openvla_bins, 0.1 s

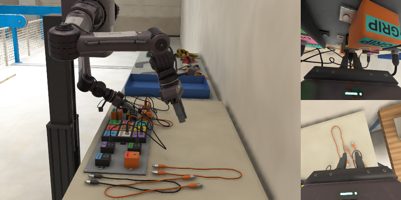R 110 60 1193, 35 92 21, -23 30 -93, 25. L -98 47 1852, 80 49 34, -21 -31 93, 14. Base. Camera 670, 2 -95 -31

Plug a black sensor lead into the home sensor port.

128 128 128 128 128 128 59 128 124 127 127 126 131 0 128 128 128
